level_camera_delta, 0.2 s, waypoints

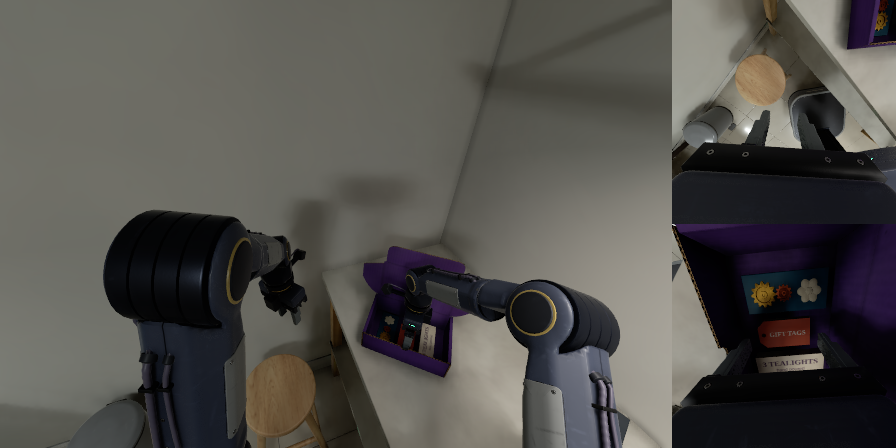R 222 709 448, 0 100 0, 38 0 93, 96. L -123 580 412, 7 100 2, 84 -4 -55, 40. Base. Camera 761, 0 57 82, 100 0 0

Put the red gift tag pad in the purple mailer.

R504448496500500501500 L521492523503518493500 B500500500
